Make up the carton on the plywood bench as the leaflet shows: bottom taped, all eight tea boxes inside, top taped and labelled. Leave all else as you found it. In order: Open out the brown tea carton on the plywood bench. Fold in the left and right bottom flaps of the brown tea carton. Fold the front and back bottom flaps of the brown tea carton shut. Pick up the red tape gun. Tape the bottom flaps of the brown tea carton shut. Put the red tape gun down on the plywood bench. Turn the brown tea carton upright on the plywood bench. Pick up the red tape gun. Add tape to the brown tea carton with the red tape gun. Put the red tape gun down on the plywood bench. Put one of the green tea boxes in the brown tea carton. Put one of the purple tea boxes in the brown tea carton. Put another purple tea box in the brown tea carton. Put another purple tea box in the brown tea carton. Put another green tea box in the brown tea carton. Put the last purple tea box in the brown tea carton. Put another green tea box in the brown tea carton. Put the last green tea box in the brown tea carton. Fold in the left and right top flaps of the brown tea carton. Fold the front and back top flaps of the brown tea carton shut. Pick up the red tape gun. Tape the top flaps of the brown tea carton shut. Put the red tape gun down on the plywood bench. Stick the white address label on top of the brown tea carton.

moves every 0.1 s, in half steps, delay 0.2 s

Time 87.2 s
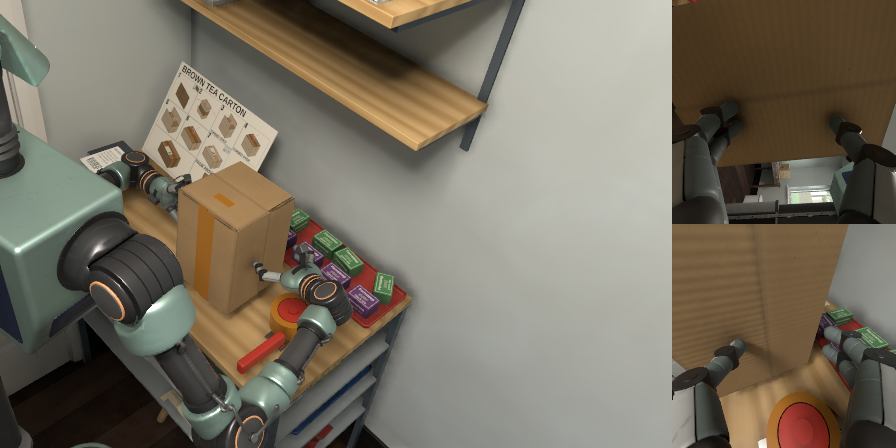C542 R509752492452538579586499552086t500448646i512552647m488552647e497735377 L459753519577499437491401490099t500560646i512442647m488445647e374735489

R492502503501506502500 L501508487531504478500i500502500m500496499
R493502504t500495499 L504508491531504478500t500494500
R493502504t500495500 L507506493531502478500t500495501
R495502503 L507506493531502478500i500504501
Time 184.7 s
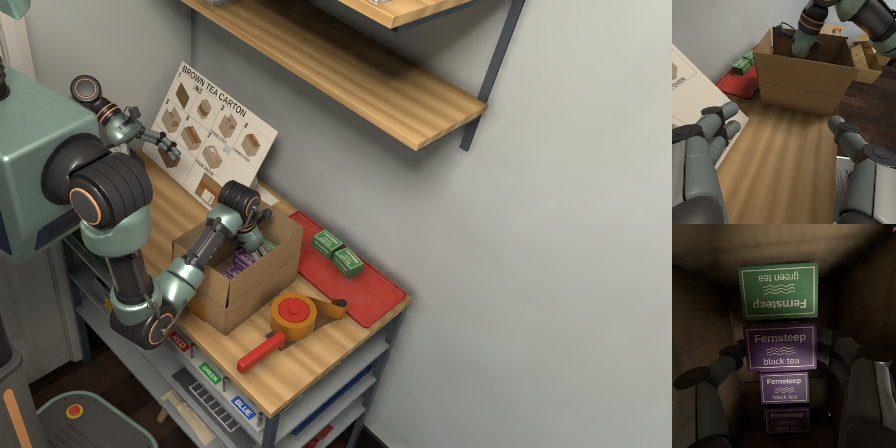C542 R493776512515597519580500440071t500453646i512541647m488541647e448745435 L430740547578550463457500410099t500559646i512442647m488442647e348744507

Rt500494500
Rt500497500i500508500
hold
Rt500501500
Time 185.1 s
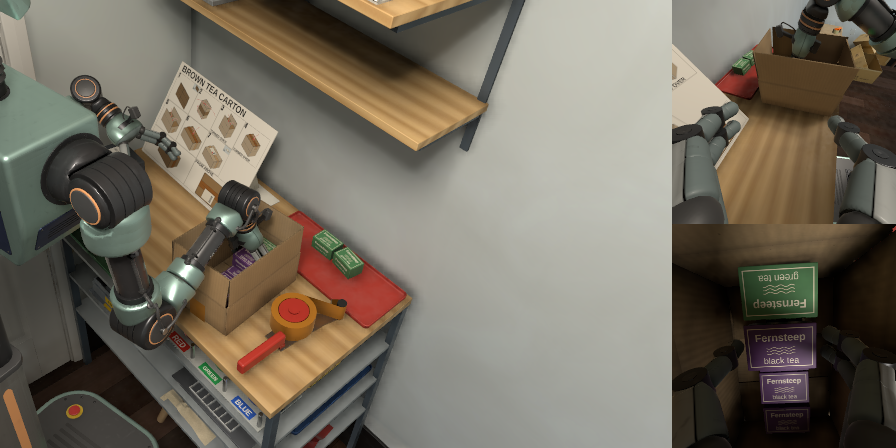C542 R493776512515597519580500440086t500446646i512549647m488549647e448745435 L430740547578550463457500410099t500559646i512442647m488442647e348744507

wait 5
R498454497513500490500
R498408497525500483500
R501386502525500483500
R505388509518500487500t500501500
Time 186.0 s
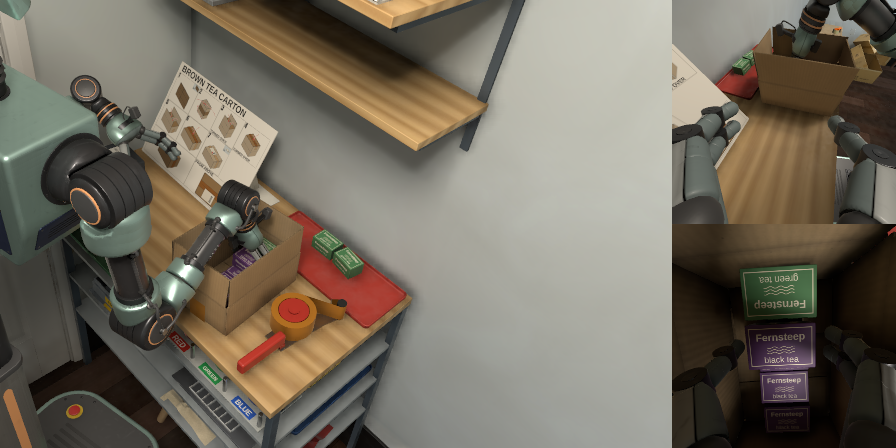C542 R493773512517596522580500440089t500447646i512552647m488552647e447745434 L430740548578550463457500410099t500559646i512442647m488442647e348744507

R512394521514500489500t500505500i500497500m500497500
R524402528514500489500t500501500i500501500m500500499
R543424533511500491500t500504500i500497500m500497500
R562444533509500492500t500498500i500501500m500501500
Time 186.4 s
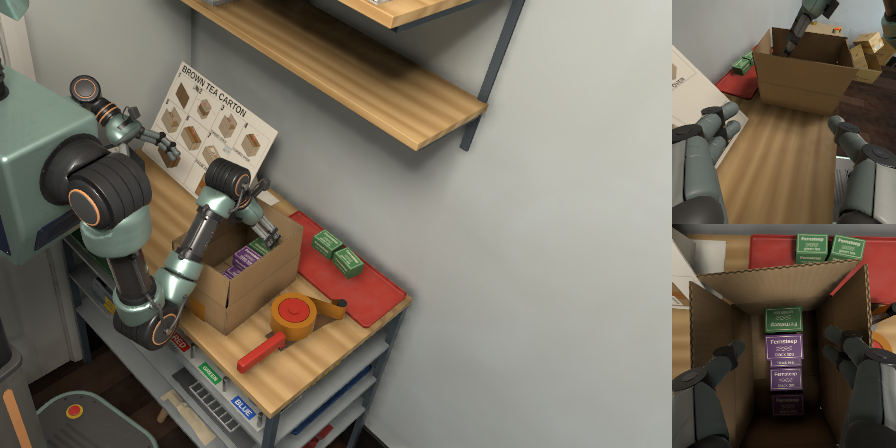C542 R494749514527589537580501440087t500448646i512552647m488552647e451745436 L430740547578550463457500410099t500559646i512442647m488442647e348744507

R583470530
R601486526500500500500i500501500m500501500
R607498523498500504500
R605506524496502505500
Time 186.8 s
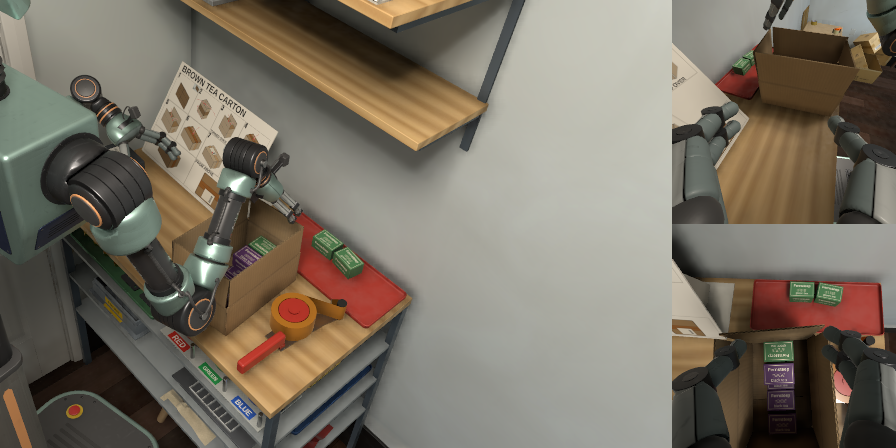C542 R508736522532585542580500440086t500448646i512551647m488551647e469739441 L430740548578550463457500410099t500559646i512442647m488442647e348744507

R595524523494506506500
R588540520491510508500
R582560516487514510500
R574572514486518511500
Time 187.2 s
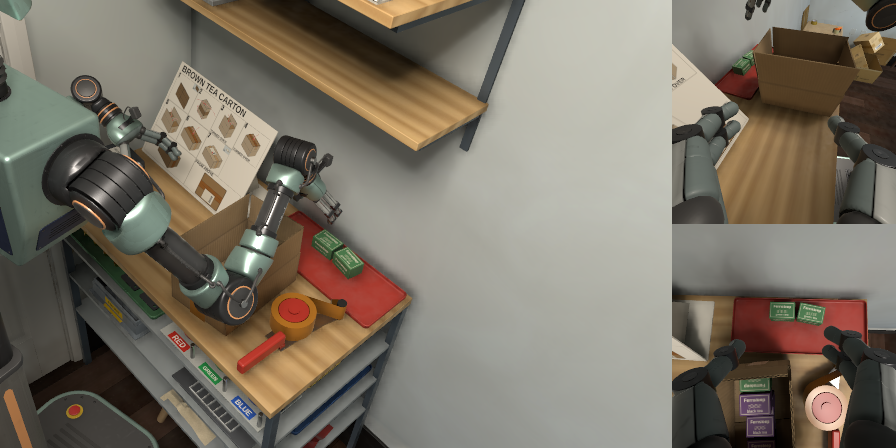C542 R530739527529588538578501438087t500447646i512552647m488552647e486730443 L431740547578550463457500410099t500559646i512442647m488442647e348744506

R568584513486520511500
R560590511486518511500
R550592505487518513500
R541586503488516512500
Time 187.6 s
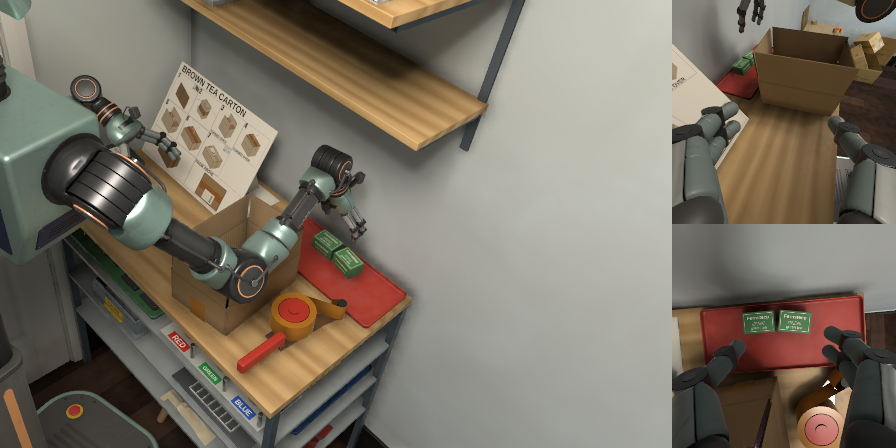C542 R548754530525593526570501429087t500447646i512552647m488552647e489725454 L430740547578550463457500410099t500559646i512442647m488442647e348744506

R523558500492510507500
R505526501
R496506500499502498500
hold
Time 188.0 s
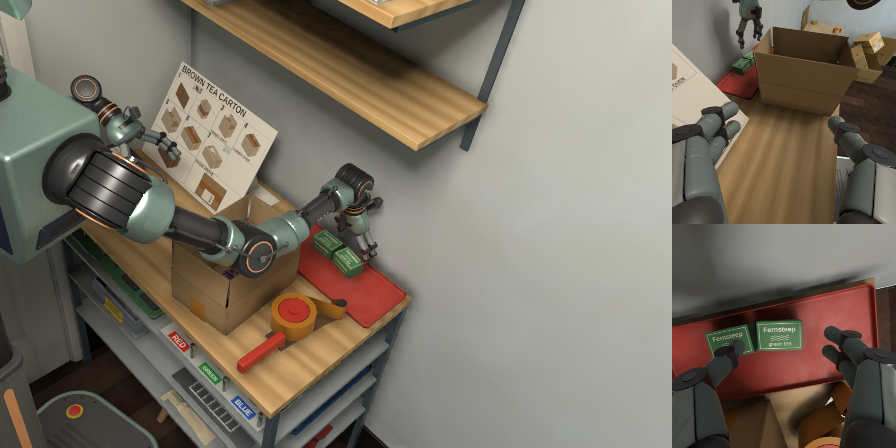C542 R558771531518597515562501421087t500447646i512552647m488552647e491718464 L431740547578550463457500410099t500559646i512442647m488442647e348744506

hold
hold
R531510489508504490500
R559522479514510480500
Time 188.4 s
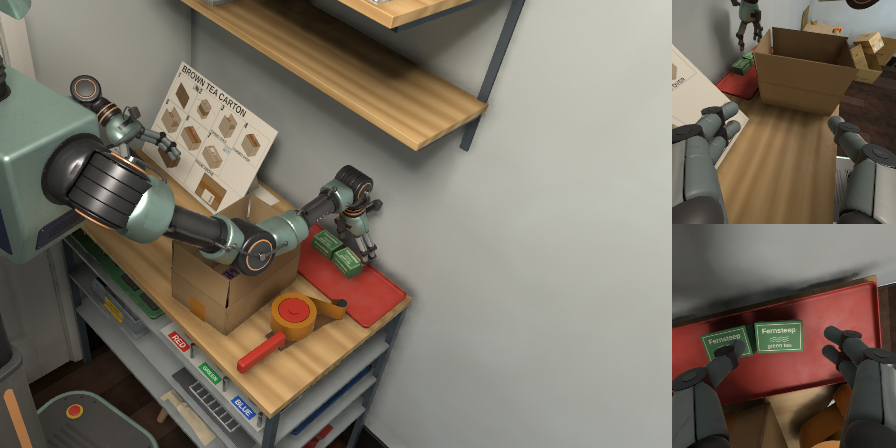C542 R557772531519597515561500421087t500447646i512552647m488552647e491718465 L430740547578550463457500410099t500559646i512442647m488442647e348744506

R562534475514512480500
R551542479511510484500
R526546489508504490500
R507544496
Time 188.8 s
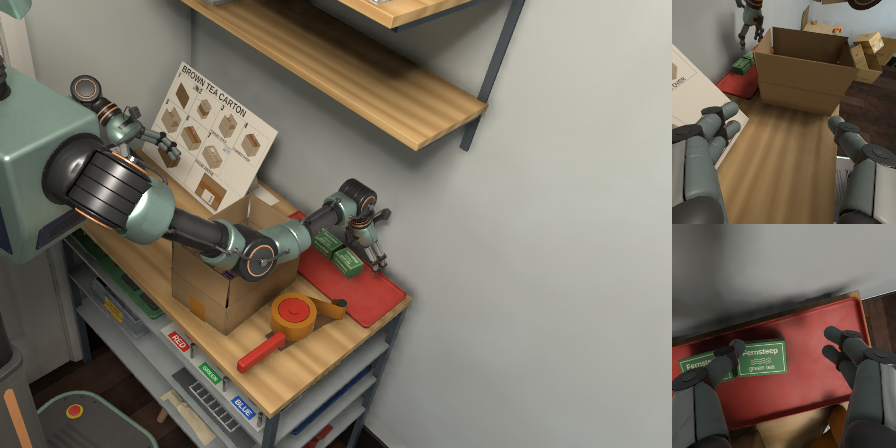C542 R566775529528594519557500418087t500447646i512552647m488552647e492719461 L430740547578550463457500410099t500559646i512442647m488442647e348744506

R495526499
R491506496
R483498487
R474496480
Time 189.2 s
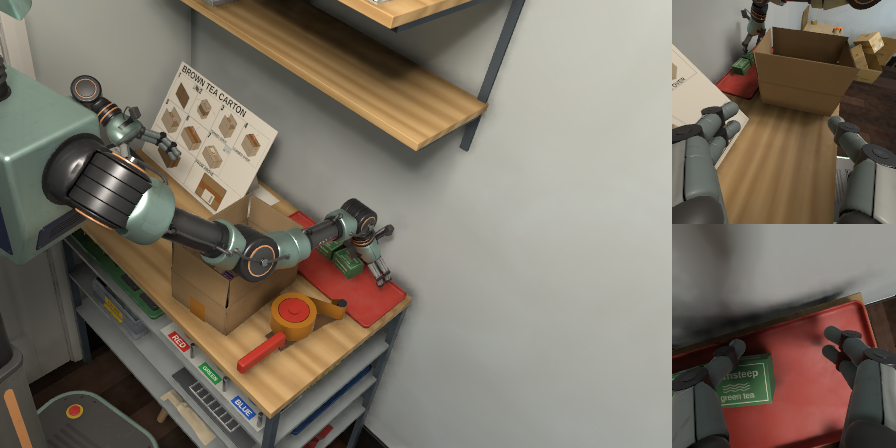C542 R571786527534591523555501416087t500447646i512552647m488552647e492719461 L430740547578550463457500410099t500559646i512442647m488442647e348744506

R470498476
R470498476
R471498478
R473492481
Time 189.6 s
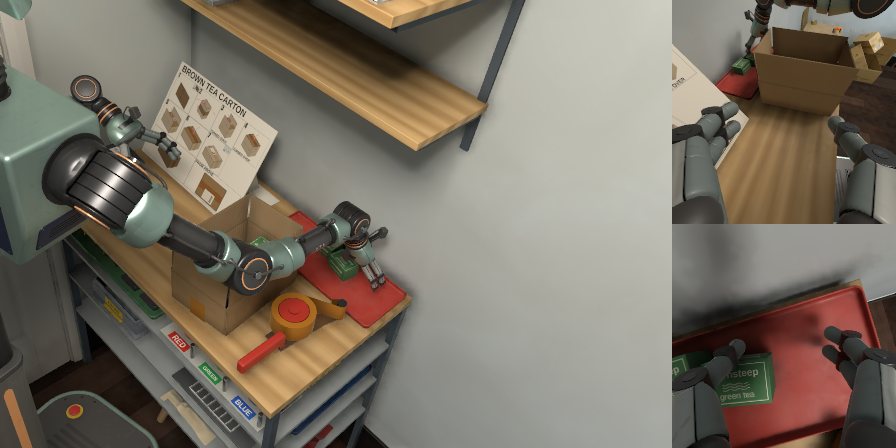C542 R567786524534591523555501416087t500447646i512552647m488552647e490724455 L430740547578550463457500410099t500559646i512442647m488442647e348744506

R480472491498500501500
R487452505498498504500
R471454515493496509500
R453466519489494513500
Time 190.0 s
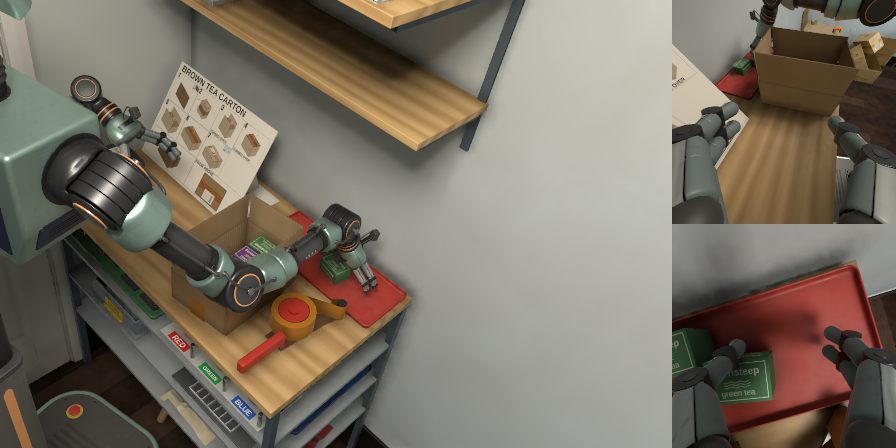C542 R562784520534591522555500416087t500447646i512552647m488552647e488727448 L430740547578550463457500410099t500559646i512442647m488442647e348744506

R438476521489492516500
R440482520489490516500
R456490512491494512500
R481494504496498505500
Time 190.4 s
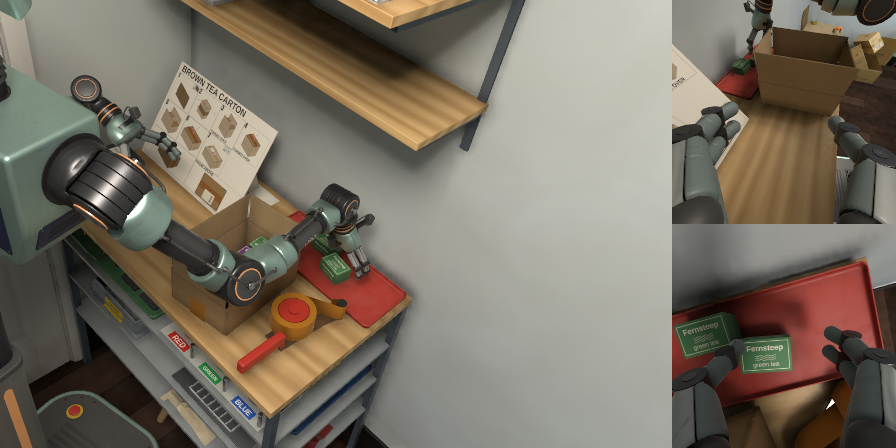C542 R553776524525595518558500419087t500447646i512552647m488552647e487727452 L430740547578550463457500410099t500559646i512442647m488442647e348744506

hold
hold
hold
hold
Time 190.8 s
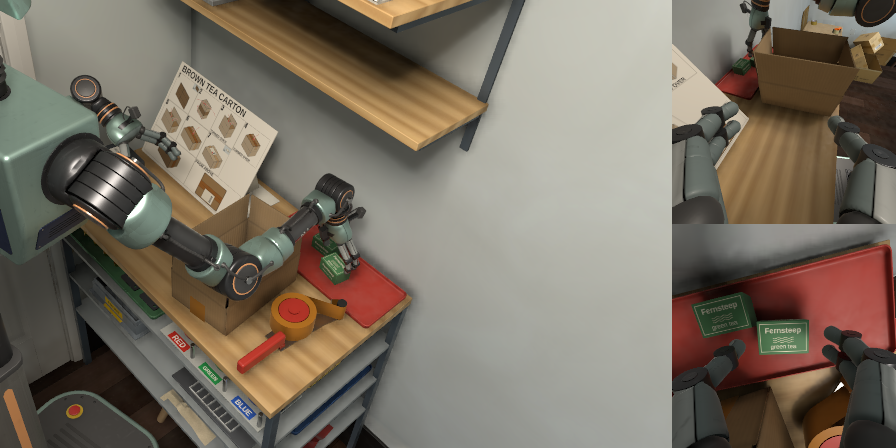C542 R547775525520597515561500420087t500447646i512552647m488552647e486727455 L430740547578550463457500410099t500559646i512442647m488442647e348744506

R500518500
R502538499
R502542499
R499536498
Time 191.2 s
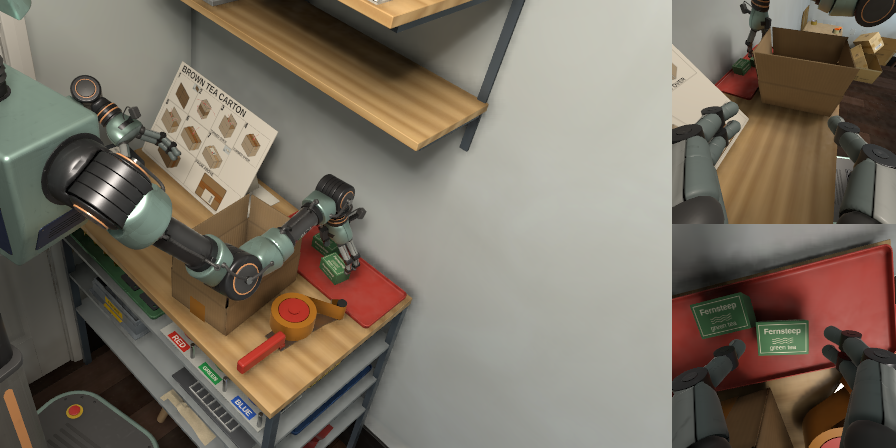C542 R548776525519597515561500420087t500447646i512552647m488552647e486727456 L430740547578550463457500410099t500559646i512442647m488442647e348744506

R497526499
R496518498
R497508499
hold
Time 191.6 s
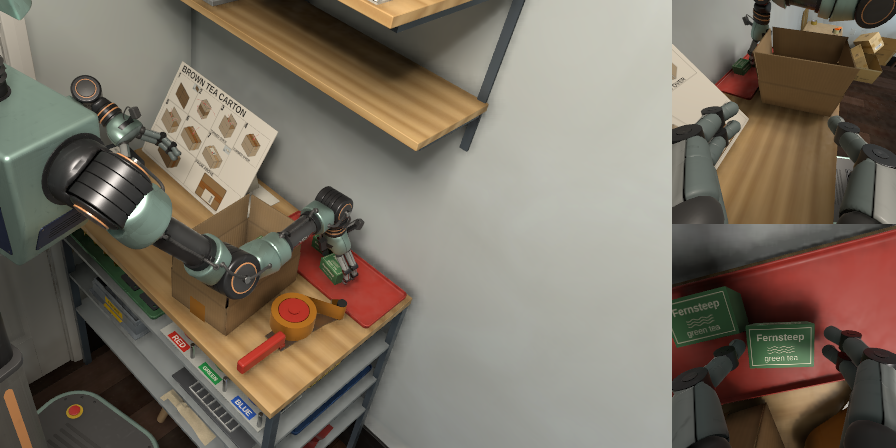C542 R548785525519597514561500420087t500447646i512552647m488552647e485727456 L430740547578550463457500410099t500559646i512442647m488442647e348744506

hold
Rt500505500i500496500m500496500
Rt500512500i500489500m500488500
Rt500512500i500489500m500488500
Rt500499500i500500499m500499500
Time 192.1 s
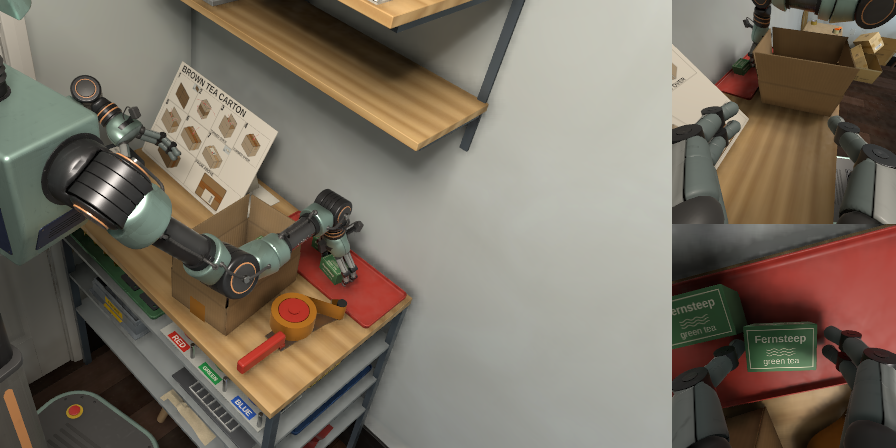C542 R548787525519597515561500420086t500448646i512551647m488551646e484727457 L430740547578550463457500410099t500559646i512442647m488442647e348744506

Rt500501500i500499500m500499500
Rt500506499i500496500m500496500
R499494498t500511499i500492500m500492500
R499482498t500512498i500490499m500490499
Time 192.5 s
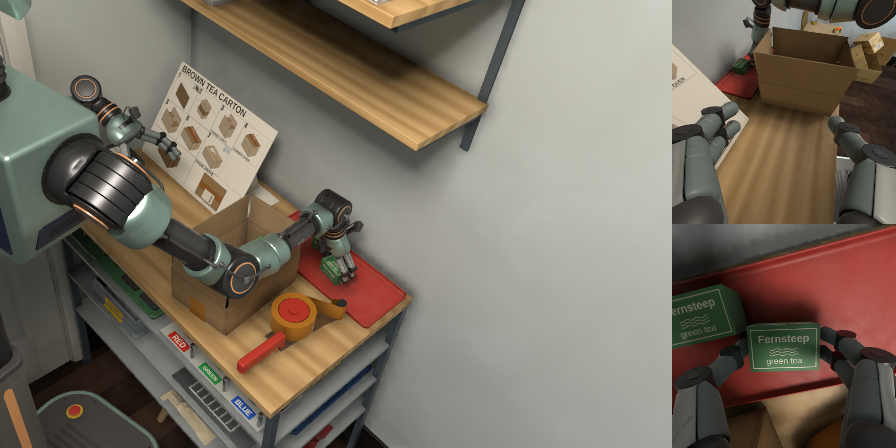C542 R548787525519597515561500420072t500455646i512545647m488544647e484727457 L430740547578550463457500410099t500559646i512442647m488442647e348744506

R499462498t500512499i500490499m500489499
R497434499i500490499
R497418499
R499442498
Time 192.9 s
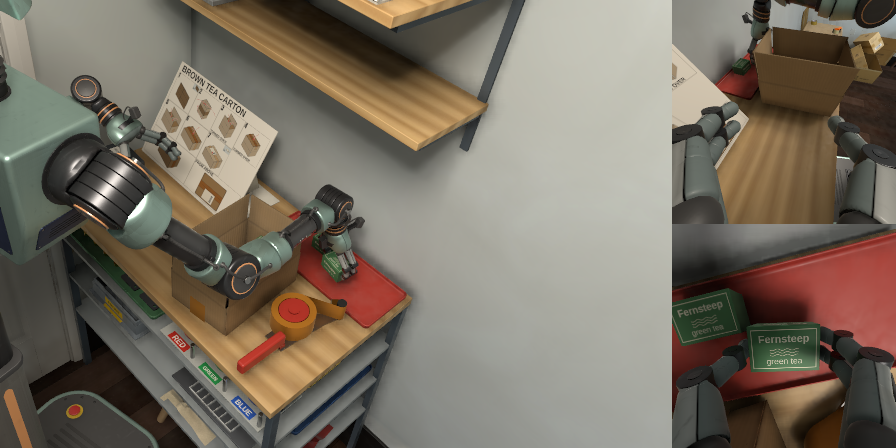C542 R548782525519597515561500420067t500458645i512542646m488542646e485727456 L430740547578550463457500410099t500559646i512442647m488442647e348744506

R498478497
hold
hold
R487456498506492494500
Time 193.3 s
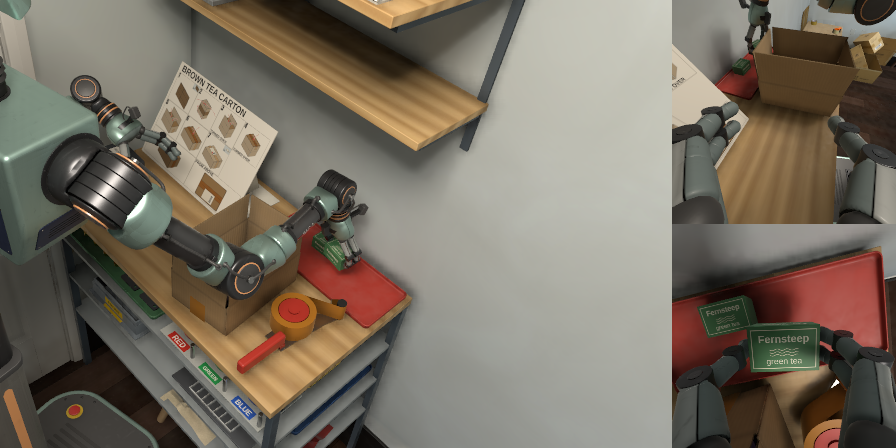C542 R548772525520597515561500420067t500458645i512542646m488542647e487726455 L430740547578550463457500410099t500559646i512442647m488442647e348744506

R475412496513484487500
R465394493516478484500
R460398491514478485500
R454406493515480486500
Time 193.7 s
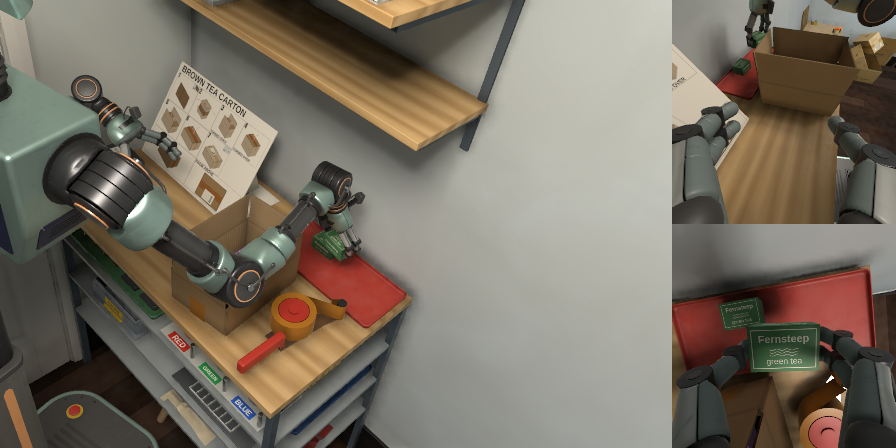C542 R545761525524595522567501425067t500458645i512542646m488542647e487727451 L431740548578550463457500410099t500559646i512442647m488442647e348744506

R448414494515480486500
R435430492512484488500
R422448490509488492500
R407470488509492495500
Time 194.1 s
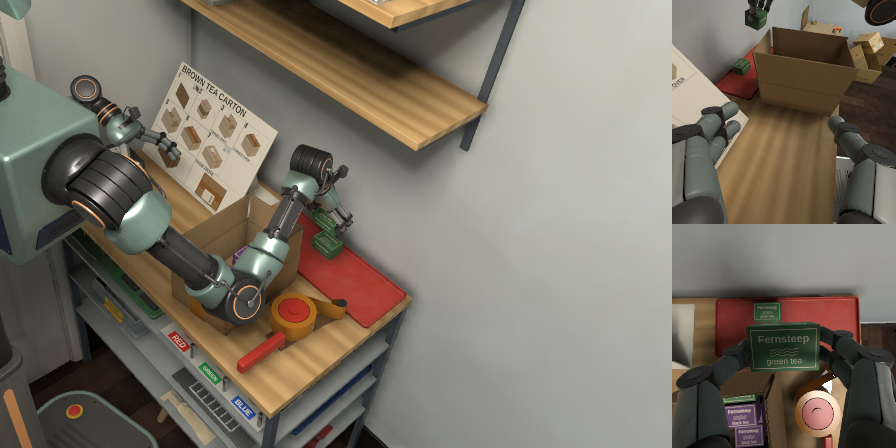C542 R535741524530588536577500436067t500458645i512542646m488542647e489728440 L430740547578550463457500410099t500559646i512442647m488442647e348744506

R399488486
R393496484503500498500
R397500487
R406514479498500501500
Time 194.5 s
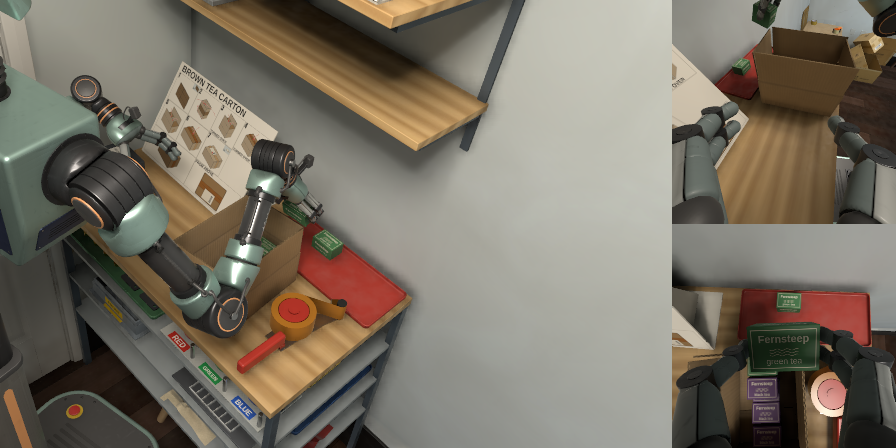C542 R518736522531585542580500440067t500458645i512542646m488541647e481734437 L430740547578550463457500410099t500559646i512442647m488442647e348744506

R420530471494500506500
R439550460487500510500
R453564451482500513500
R459572447480500514500
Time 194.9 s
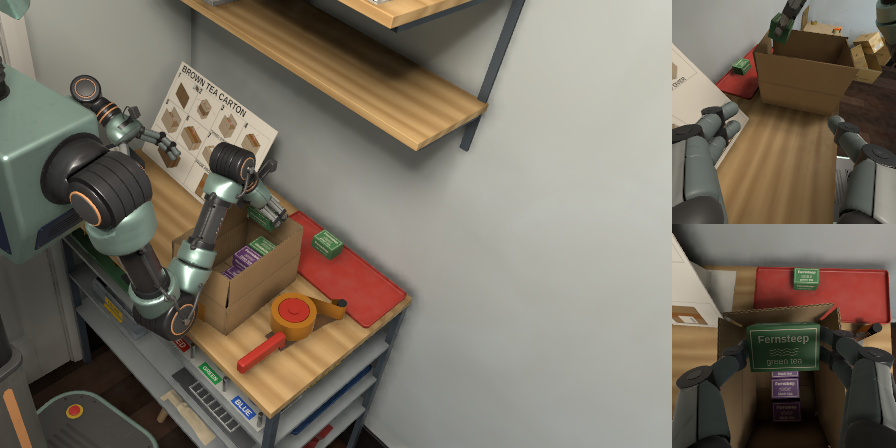C542 R496741516530587540580501440067t500458645i512542646m488541647e457743440 L430740548578550463457500410099t500559646i512442647m488442647e348744506

R461574446479500515500
R463578450480500517500
R468580458480500517500
R483566475487500510500
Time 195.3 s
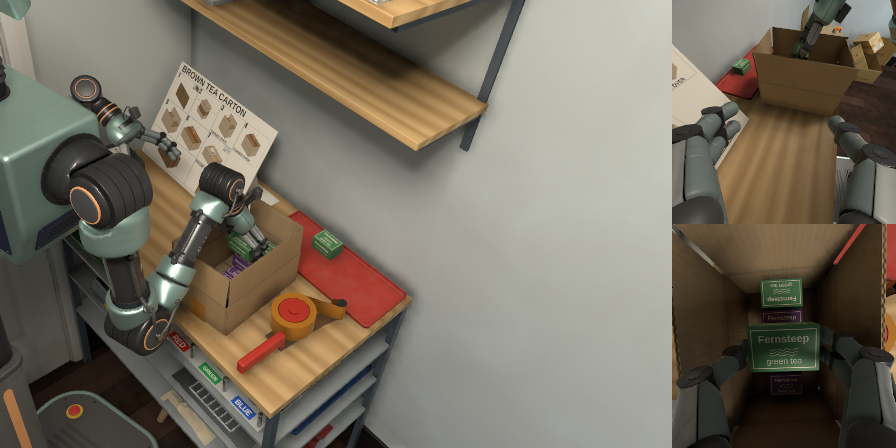C542 R488757505520594527580500440067t500458645i512542646m488541647e446745432 L430740547578550463457500410099t500559646i512442647m488442647e348744507

R493550492
R501542502
R502538503
R501528502
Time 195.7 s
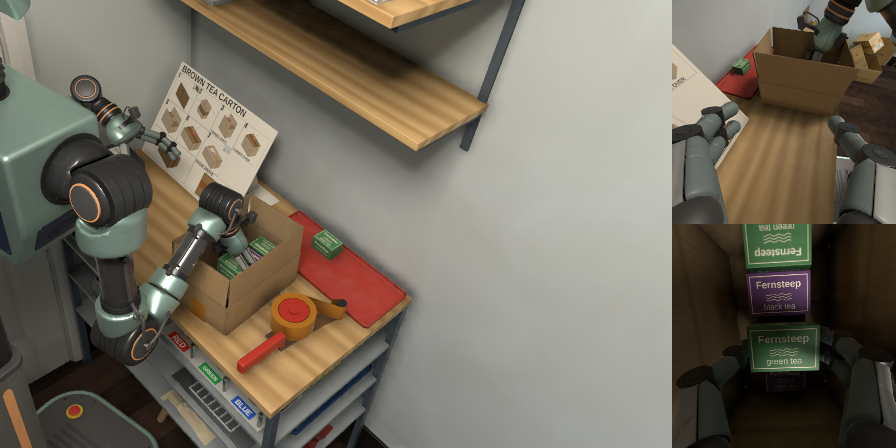C542 R484771501514597519580500440067t500458645i512542646m488541647e442745425 L430740547578550463457500410099t500559646i512442647m488442647e348744507

R499518498t500509499i500493499m500493499
Rt500503500i500498500m500497500
R499502498t500499500i500501500m500501500
Rt500498500i500502500m500502500
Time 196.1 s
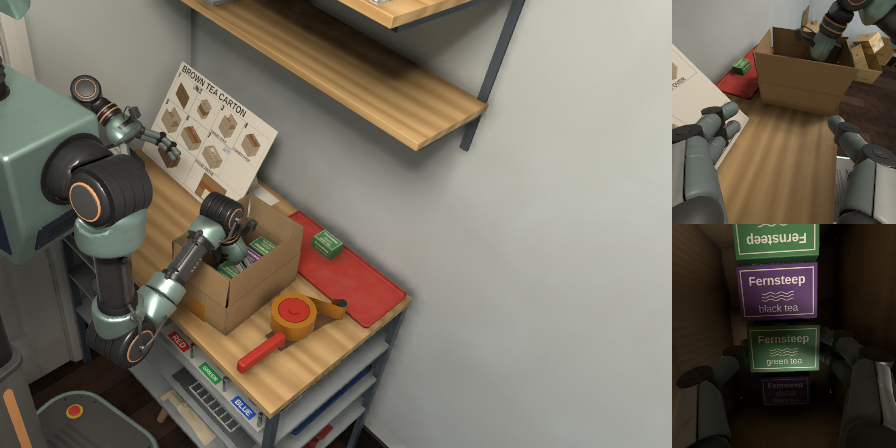C542 R485776501514597519580500440067t500458645i512542646m488541646e440745424 L430740547578550463457500410099t500559646i512442647m488442647e348744507

Rt500497500i500503500m500504500
Rt500496500i500504500m500504500
Rt500491500i500509500m500509500
hold
hold
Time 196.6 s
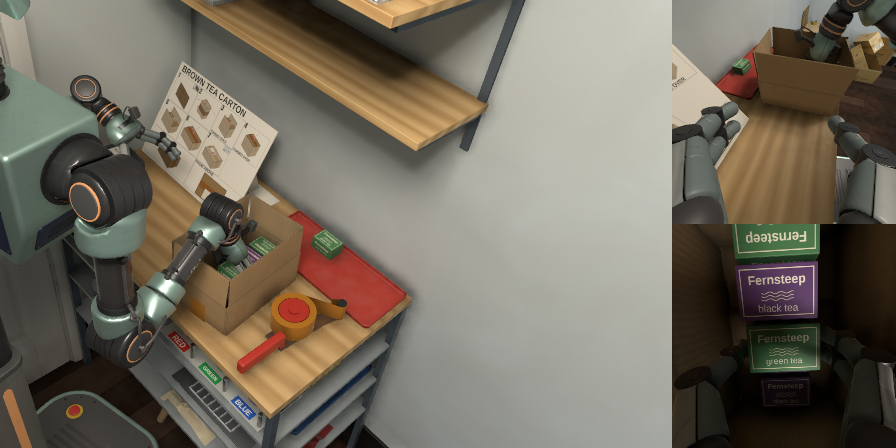C542 R485777501514597519580500440074t500454645i512545646m488545646e440745424 L430740547578550463457500410099t500559646i512442647m488442647e348744507

Ri500502500
hold
hold
hold
hold
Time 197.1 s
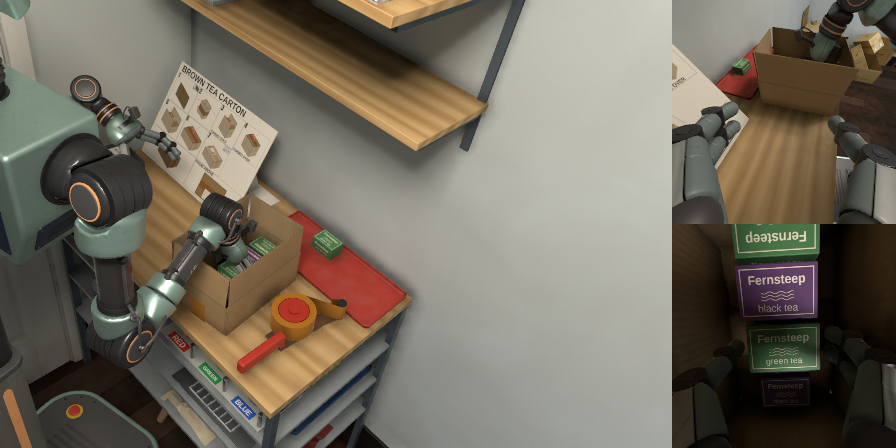C542 R485777501514597519580500440089t500446645i512552647m488552646e440745424 L430740547578550463457500410099t500559646i512442647m488442647e348744507

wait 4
R499454498511500491500
R504412502522500482500
R511396514520500483500
R523402531513500490500t500501500i500499500m500499500
R533408548510500494500
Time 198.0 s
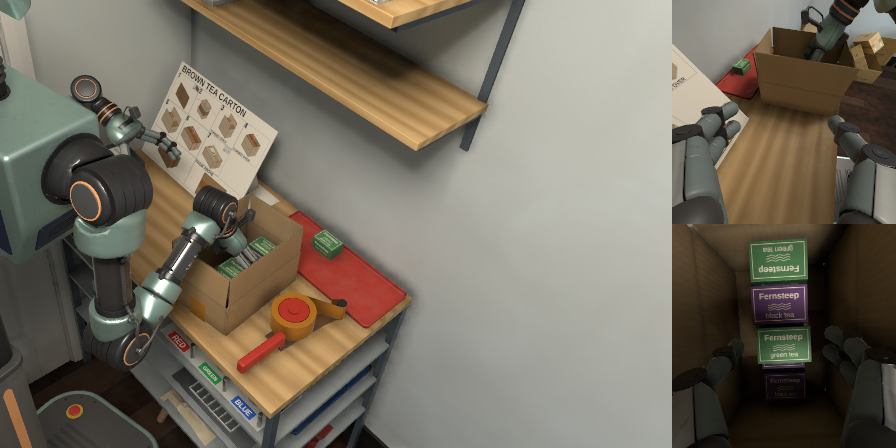C542 R486765502522593529580500440089t500446645i512552647m488552646e439745422 L430740547578550463457500410099t500559646i512442647m488442647e348744507

R541414557510500494500
R544420558513500490500
R548428553514500489500
R559448553511500491500
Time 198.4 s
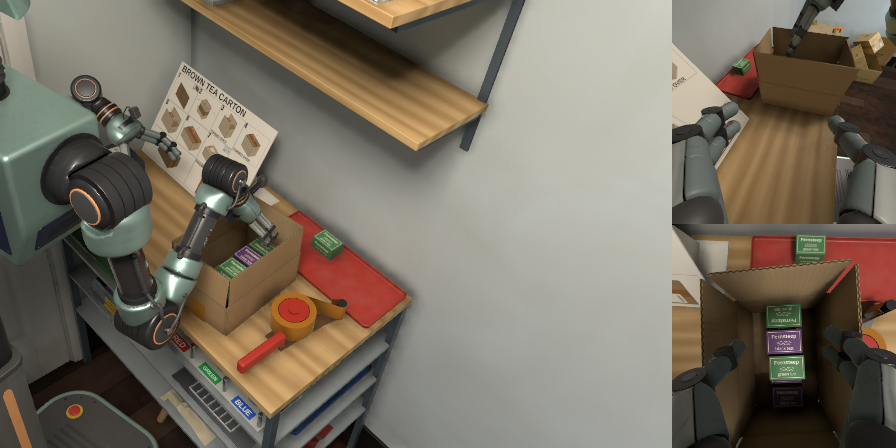C542 R492748512526590535580501440087t500447645i512552647m488552646e450745435 L430740548578550463457500410099t500559646i512442647m488442647e348744507

R573468557
R583488558500500500500
R589502559497500502500
R586522554494502506500
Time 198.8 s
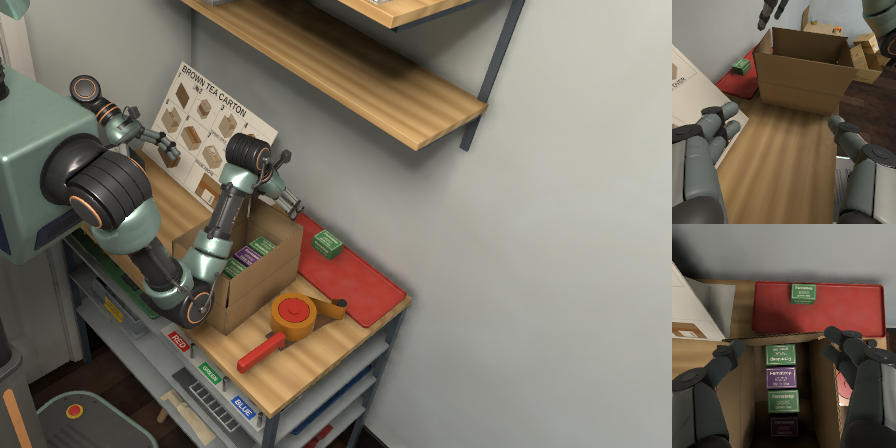C542 R508736526531586541580500440087t500447645i512552647m488552646e464740446 L430739547578550463457500410099t500559646i512442647m488442647e348744506

R581540550491504508500
R569558542489506509500
R563572539487506510500
R555584535486506511500
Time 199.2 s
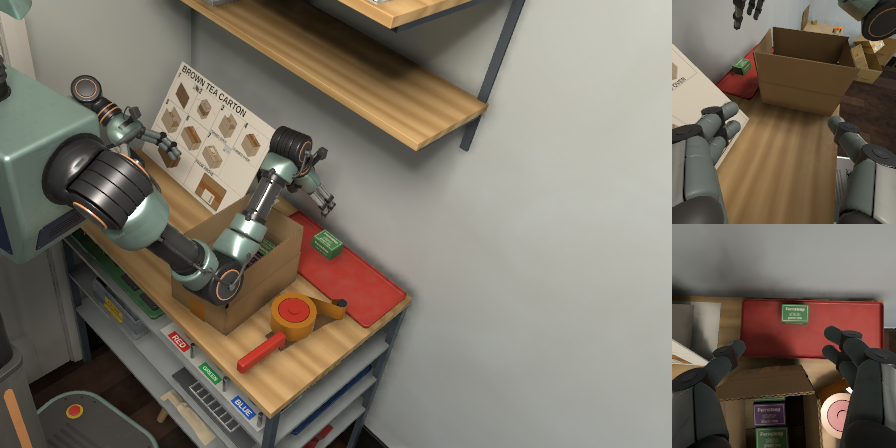C542 R524741536528589537579500439087t500447645i512552647m488552646e477733456 L430740548578550463457500410099t500559646i512442647m488442647e348744506

R551590530486506511500
R539590523487506510500
R530588519489506509500
R516560511493504504500
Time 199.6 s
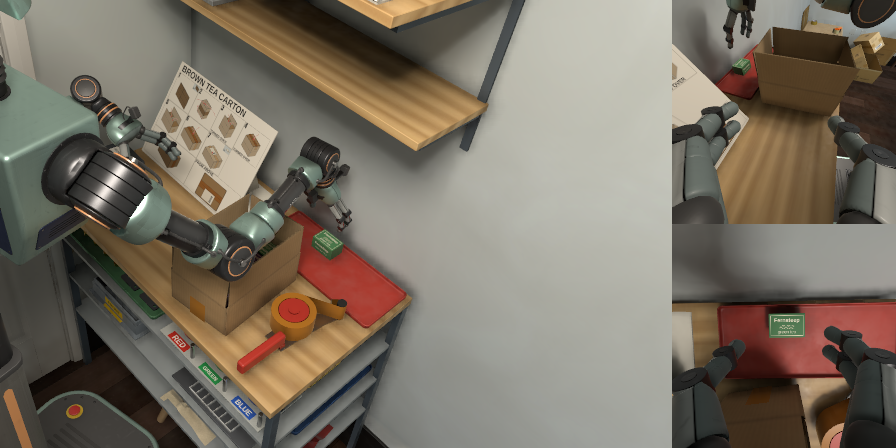C542 R539761545520595524575501434087t500447645i512552647m488552646e481725466 L430740547578550463457500410099t500559646i512442647m488442647e348744506

R505528504
R497506499500500500500
R496502498
hold
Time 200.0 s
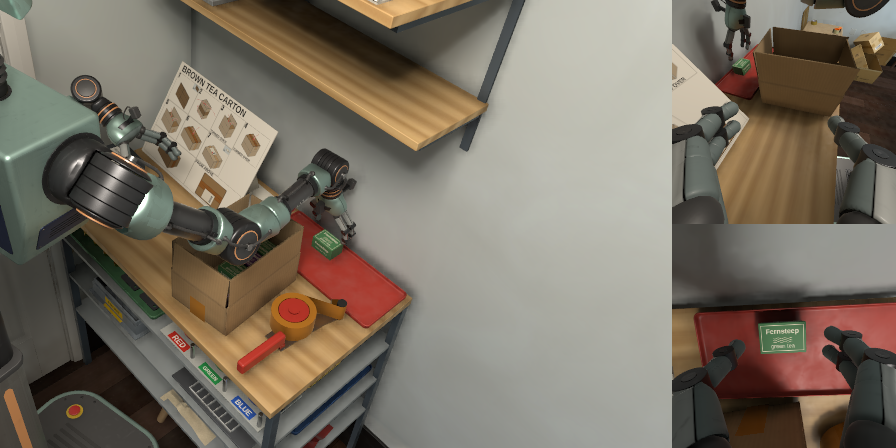C542 R543772547517597519574500432087t500447645i512552647m488552646e483720473 L430740548578550463457500410099t500559646i512442647m488442647e348744506

hold
R497530499
R497560499
R496562498
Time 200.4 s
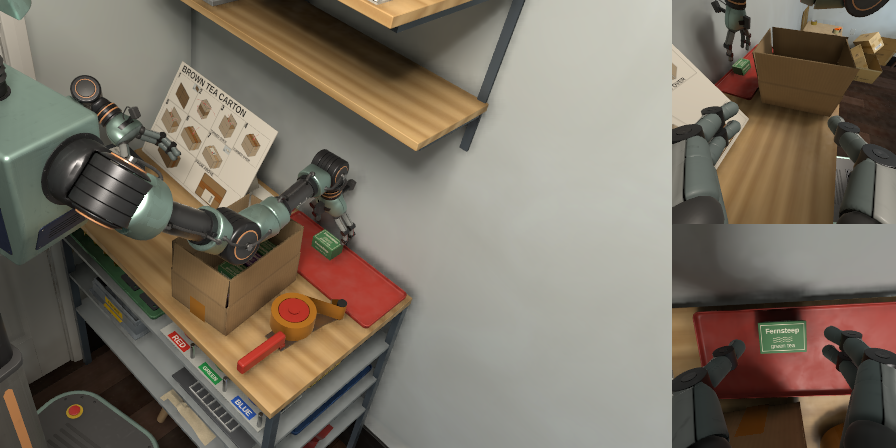C542 R542773547517597519574500433087t500447645i512552647m488552646e483720473 L430740547578550463457500410099t500559646i512442647m488442647e348744506

R499540498
R498526497
R498518497
hold
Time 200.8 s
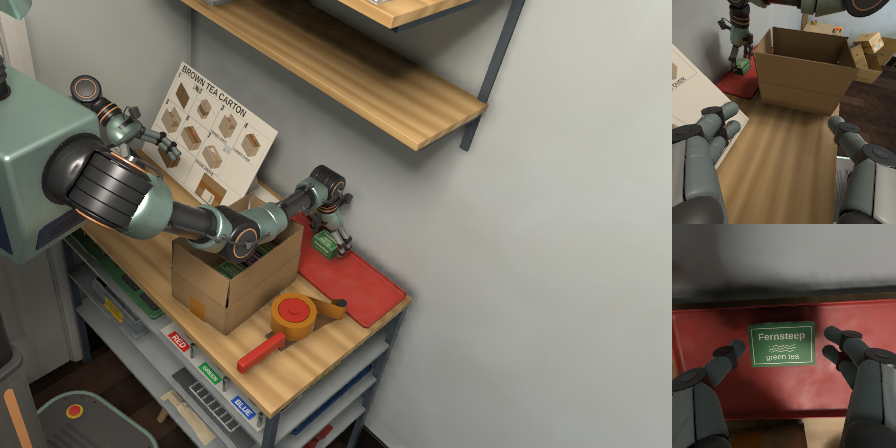C542 R542785547517597519574501433087t500447645i512552647m488552646e482720474 L430740547578550463457500410099t500559646i512442647m488442647e348744506

hold
hold
Rt500504500i500496500m500495500
Rt500511500i500488500m500487500
Rt500511500i500488500
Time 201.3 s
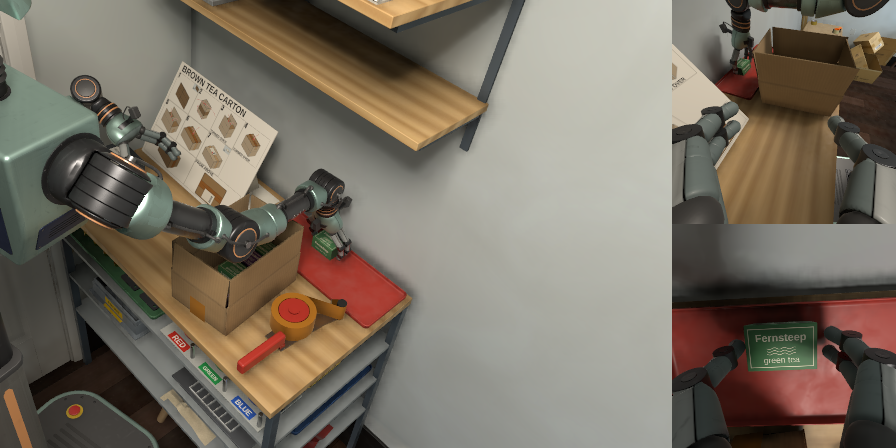C542 R542787547517597519574500433087t500447645i512552647m488552646e482720474 L430740547578550463457500410099t500559646i512442647m488442647e348744506

Rt500509500i500495500m500495500
R499498498t500494500
Rt500498500i500498500m500496500
Rt500503500i500494500m500493500
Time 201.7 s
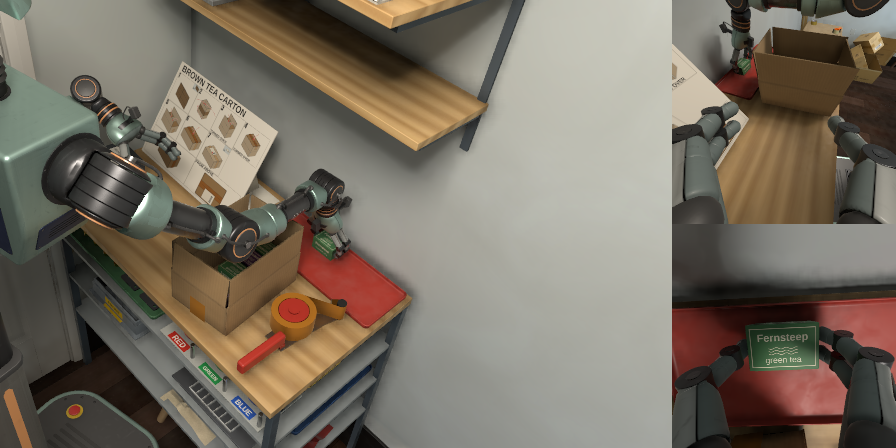C542 R542787547517597519574500433069t500456646i512543647m488542646e482720474 L430740547578550463457500410099t500559646i512442647m488442647e348744506

Rt500509500i500491500m500491500
hold
Rt500512499i500490499m500489499
R497494499
R497482499
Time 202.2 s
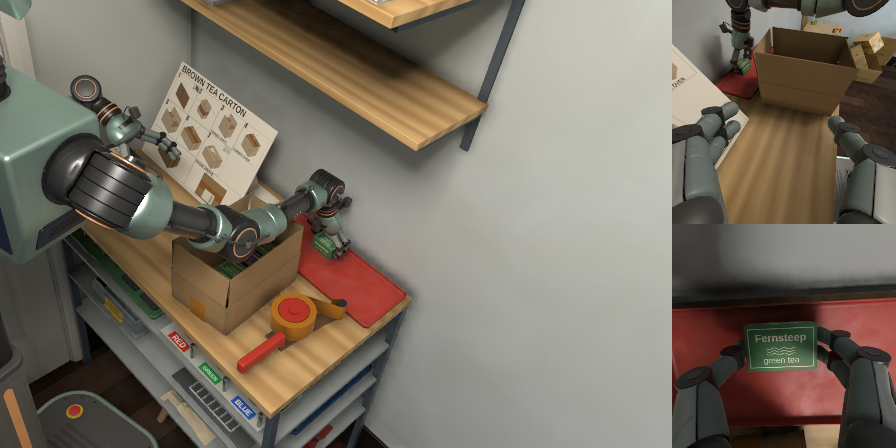C542 R542787547517597519574500433068t500455646i512540647m488539647e482719474 L430740547578550463457500410099t500559646i512442647m488442647e348744506

R497464499
R499434498
R498418497
R498440497
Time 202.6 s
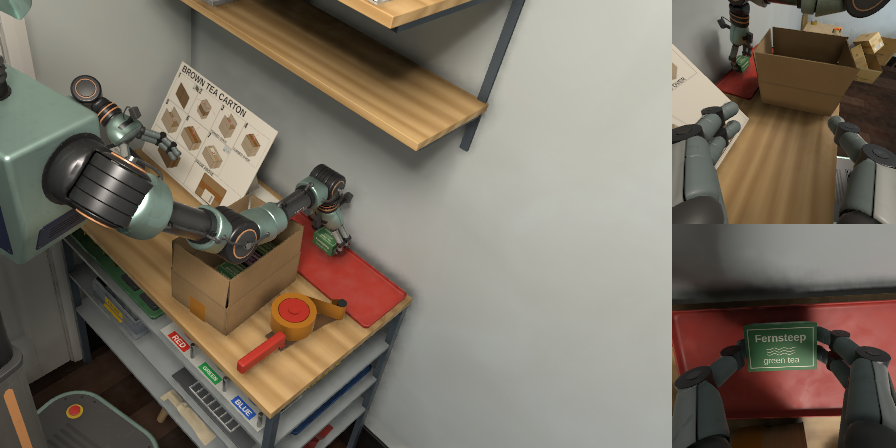C542 R542782547517597519574500433067t500455646i512539647m488539647e482720474 L430740547578550463457500410099t500559646i512442647m488442647e348744506

R496478498
hold
hold
R486460492504498495500
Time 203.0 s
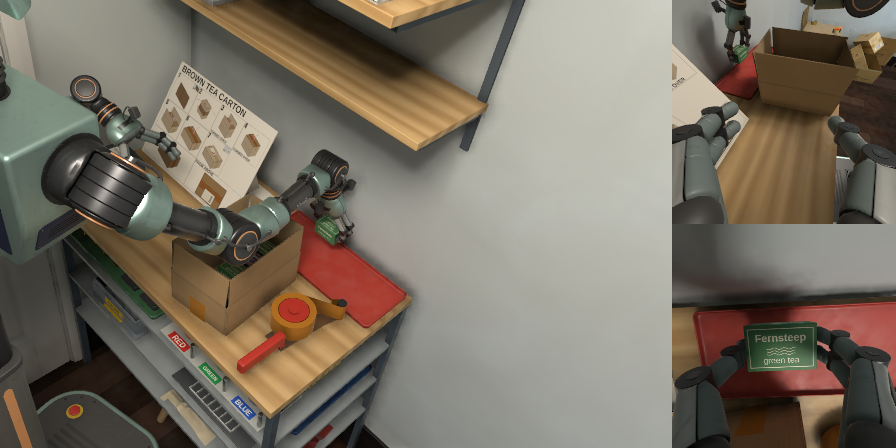C542 R542772547517597519574500433067t500455646i512539647m488539647e483720473 L430740547578550463457500410099t500559646i512442647m488442647e348744506

R471422482510496489500
R460404472513494487500
R454406469514494489500
R447408466514494489500
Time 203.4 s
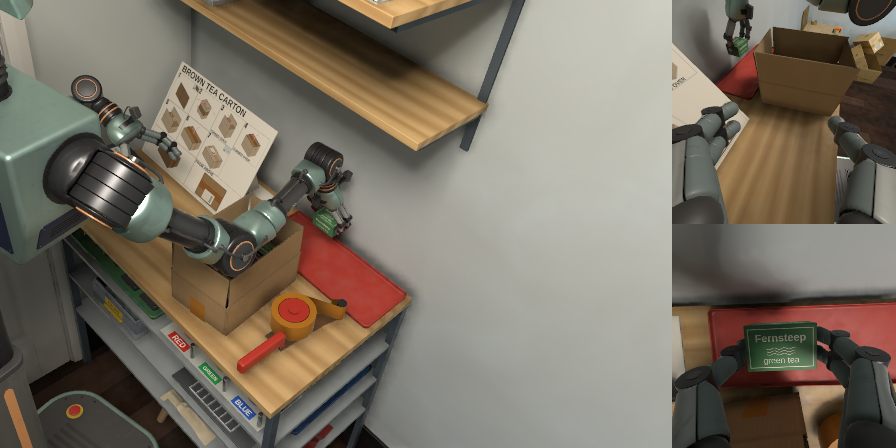C542 R539762545522595524575500434067t500455646i512539647m488539647e481724469 L431740548578550463457500410099t500559646i512442647m488442647e348744506

R441414463514492489500
R436428459513492490500
R427442452511494491500
R419462446508498493500
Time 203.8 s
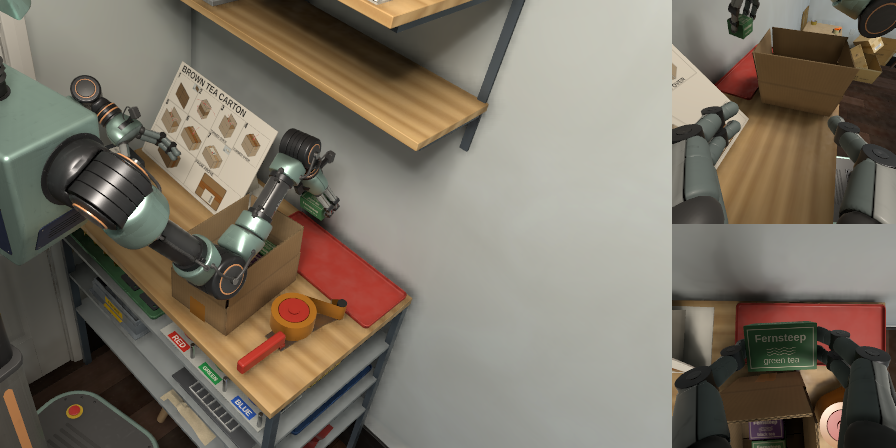C542 R529745539527590535578500437067t500455646i512539647m488539647e478731458 L430740547578550463457500410099t500559646i512442647m488442647e348744506

R411480441507498496500
R409496440
R411506441502500499500
R421524442497500502500
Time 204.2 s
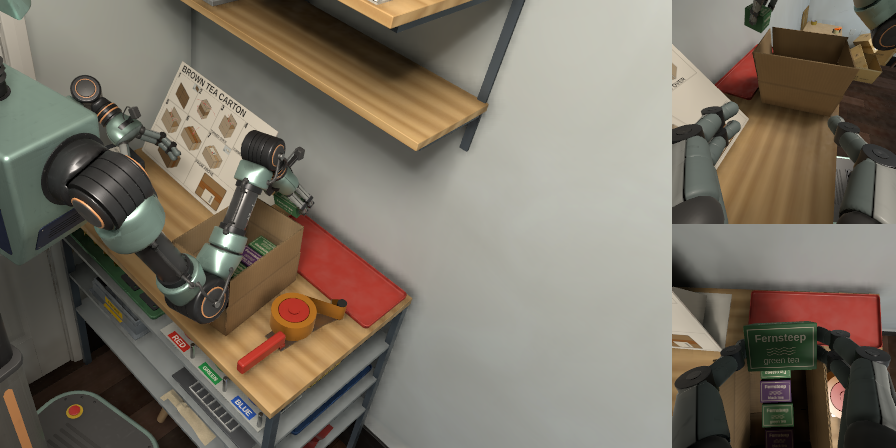C542 R510736526532585542580500440067t500455646i512539647m488539647e471738447 L430740547578550463457500410099t500559646i512442647m488442647e348744506

R435542446491500508500
R447562446484500512500
R456576445480500514500
R456574438478500518500
